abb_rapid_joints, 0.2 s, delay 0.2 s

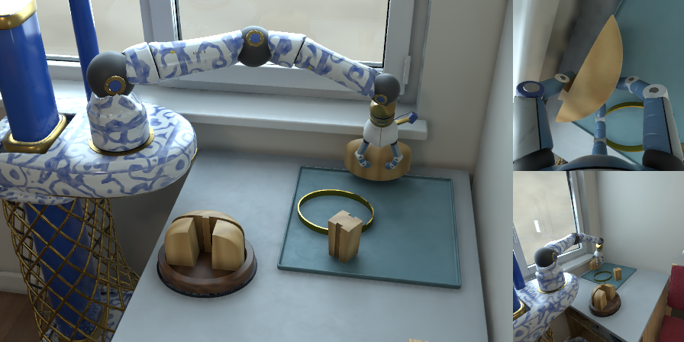R joints -29 81 -50 45 70 72 78, 682 207 97, 1 27 -96, 1 -96 -27, 59, tips 0 -46 146, 26 20 145, -27 21 145. Torso joints 580. Base. Camera 663 -1321 1112, -16 80 -57, 98 18 -2
MoveAbsJ [-29.2,81.1,-49.7,44.8,69.9,72.0,78.1], vmax, fine, tool0;
g_MoveTo 59.3;
Set_thumb [0.0,-45.8,146.2];
Set_index [26.1,20.5,145.2];
Set_middle [-27.0,20.7,145.3];
Set_torso [580.0];
Set_base [0.0,0.0,0.0];

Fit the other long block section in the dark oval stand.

MoveAbsJ [-29.2,79.3,-49.8,45.4,69.1,73.4,78.3], vmax, fine, tool0;
g_MoveTo 44.4;
Set_thumb [0.0,-21.9,140.3];
Set_index [19.2,-0.7,139.2];
Set_middle [-20.0,0.6,139.3];
